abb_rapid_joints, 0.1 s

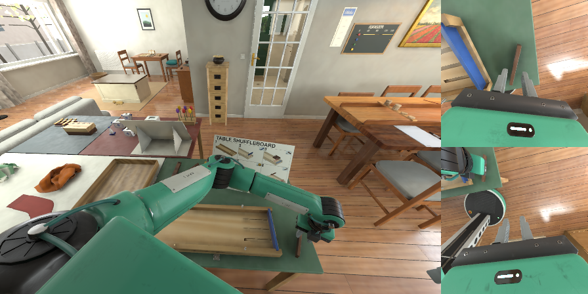R joints 64 79 -51 135 96 -102 32, 384 -358 340, 0 1 -100, 40 -92 -1, 24. L joints 66 -6 -95 78 -112 83 85, 476 -175 75, -1 1 -100, -2 -100 -1, 32. Torso joints 739. Base. Head 26 40. Camera 131 33 739, 69 33 -65, 43 -90 0
T_ROB_R: MoveAbsJ [63.6,79.4,-51.4,135.2,95.6,-101.8,31.5], vmax, fine, tool0;
T_ROB_R: g_MoveTo 23.9;
T_ROB_L: MoveAbsJ [66.4,-5.8,-95.2,78.0,-112.2,83.3,84.9], vmax, fine, tool0;
T_ROB_L: g_MoveTo 31.5;
Set_torso [739.1];
Set_base [0.0,0.0,0.0];
Set_head [25.7,40.2];

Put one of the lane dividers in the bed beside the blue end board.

T_ROB_L: MoveAbsJ [65.4,-6.0,-96.0,76.9,-112.9,82.2,84.0], vmax, fine, tool0;
Set_head [25.6,40.1];
